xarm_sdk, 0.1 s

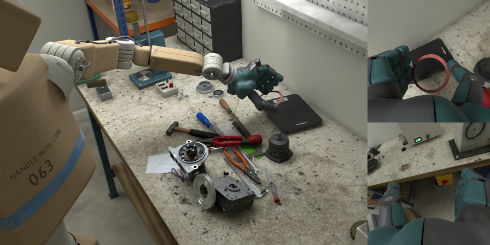R 594 -336 90, 52 72 -46, 66 -68 -32, 156, tips 0 -96 181, 43 93 184, 14 93 184, -14 93 184, -43 93 184. L 498 776 121, 73 34 -59, 24 -94 -24, 98, tips 0 64 180, 43 -60 184, 14 -60 184, -14 -60 184, -43 -60 184. Camera 712 -650 1046, -31 75 -58, 95 31 -10
right.set_servo_cartesian([594.2, -335.9, 90.2, -145.1, -55.7, 14.3])
right.set_gripper_position(850)
right.move_thumb(0.0, -95.8, 180.6)
right.move_index(42.7, 92.9, 183.7)
right.move_middle(14.2, 92.9, 183.7)
right.move_ring(-14.2, 92.9, 183.7)
right.move_little(-42.7, 92.9, 183.7)
left.set_servo_cartesian([498.1, 775.7, 120.6, -157.9, -50.5, -3.1])
left.set_gripper_position(534)
left.move_thumb(0.0, 63.9, 180.4)
left.move_index(42.7, -60.2, 183.5)
left.move_middle(14.2, -60.2, 183.5)
left.move_ring(-14.2, -60.2, 183.5)
left.move_little(-42.7, -60.2, 183.5)

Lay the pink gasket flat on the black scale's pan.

right.set_servo_cartesian([595.0, -335.4, 89.4, -145.1, -55.7, 14.2])
left.set_servo_cartesian([528.3, 790.3, 104.9, -158.0, -50.5, -3.0])
left.set_gripper_position(455)
left.move_thumb(0.0, 61.4, 181.1)
left.move_index(42.7, -58.5, 183.6)
left.move_middle(14.2, -58.5, 183.6)
left.move_ring(-14.2, -58.5, 183.6)
left.move_little(-42.7, -59.1, 183.6)
